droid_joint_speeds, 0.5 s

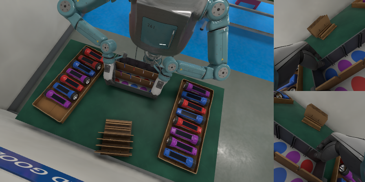R joints 75 54 -95 126 28 -65 88, 452 -169 857, 0 14 -99, 100 2 0, 2, tips 15 37 124, 21 54 126, 4 54 126. L joints 50 33 -68 123 18 -88 77, 445 84 856, 0 -13 -99, -100 -2 0, 0, tips 15 -38 124, 16 -55 126, 6 -45 63. Torso joints 292. Base. Camera 776 65 1642, -37 -8 -93, -33 94 5

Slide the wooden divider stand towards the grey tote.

[0.00, 0.00, 0.00, 0.00, 0.00, 0.00, 0.00, 0.77, -0.001, -0.019, 0.000, 0.000, 0.024, -0.001, 0.000, 0.021, 0.000, 0.00, 0.00, 0.00, 0.00, 0.00, 0.00, 0.00, 0.90, 0.000, 0.018, 0.000, -0.002, -0.020, -0.002, 0.000, 0.001, 0.013, 0.000, 0.000, 0.000, 0.000]
